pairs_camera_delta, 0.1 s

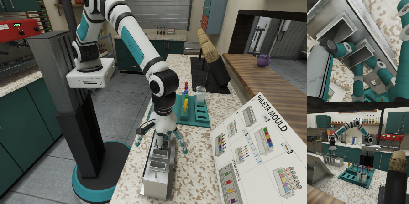R 33 153 580, 1 83 55, 20 -54 82, 25, tips 0 -21 147, 90 -29 145, 12 16 147, -11 17 146, -89 -29 145. Base. Camera 561, 0 -84 -54

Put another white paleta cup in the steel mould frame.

position x=+0 y=+1 z=+1 grip=+7 thumb thumb_x=+0 thumb_y=-3 thumb_z=+0 index index_x=+0 index_y=+0 index_z=+0 middle middle_x=+2 middle_y=+3 middle_z=+0 ring ring_x=-2 ring_y=+2 ring_z=+0 little little_x=+0 little_y=+0 little_z=+0 | base forward=+0 left=+0 turn_left=+0.0
